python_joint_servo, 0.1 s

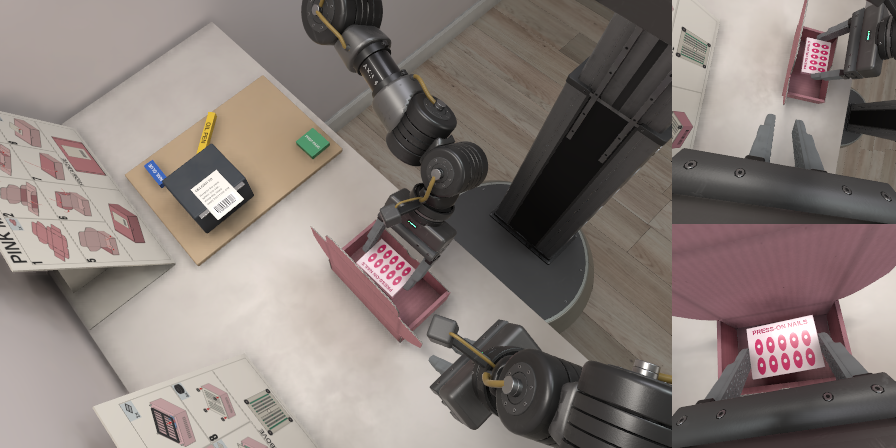R joints 33 22 -84 105 -1 -83 83, 455 -68 82, 58 0 -82, 4 -100 2, 83. L joints 74 29 -85 94 -66 -2 60, 525 101 227, -1 -42 -91, -100 1 0, 23. Torso joints 929. Base. Camera 658 107 864, -22 -34 -91, -74 67 -7
right.servo_j([0.583, 0.378, -1.472, 1.826, -0.015, -1.443, 1.447])
right.gripper.move(0.083)
left.servo_j([1.294, 0.511, -1.488, 1.642, -1.150, -0.033, 1.048])
left.gripper.move(0.023)
torso.move(0.929)
base.move(0.000, 0.000, 0.000)

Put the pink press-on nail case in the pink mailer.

right.servo_j([0.579, 0.311, -1.472, 1.766, 0.016, -1.459, 1.473])
right.gripper.move(0.081)
left.servo_j([1.294, 0.509, -1.488, 1.642, -1.151, -0.033, 1.051])
